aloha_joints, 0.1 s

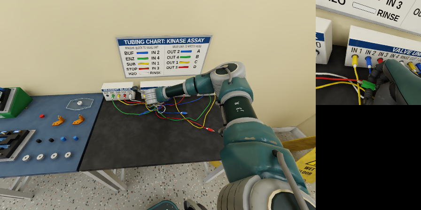R joints 93 41 -122 91 -139 57 -53, 657 -206 37, 24 20 -95, 72 -69 3, 0, tips 17 37 104, 20 56 108, 6 44 66, -10 40 59, -21 40 53. Torso joints 724. Base. Head -24 46. Camera 128 -36 596, 63 -28 -72, -40 -91 0
[1.616, 0.721, -2.124, 1.596, -2.425, 0.989, -0.929, 0.00, 0.017, 0.037, 0.104, 0.020, 0.056, 0.108, 0.006, 0.044, 0.066, -0.010, 0.040, 0.059, -0.021, 0.040, 0.053, 0.724, 0.000, 0.000, 0.000, -0.416, 0.803]

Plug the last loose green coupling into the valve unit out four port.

[1.617, 0.728, -2.122, 1.602, -2.427, 0.977, -0.932, 0.00, 0.019, 0.049, 0.098, 0.021, 0.043, 0.100, 0.006, 0.044, 0.064, -0.010, 0.041, 0.057, -0.021, 0.040, 0.052, 0.724, 0.000, 0.000, 0.000, -0.417, 0.803]
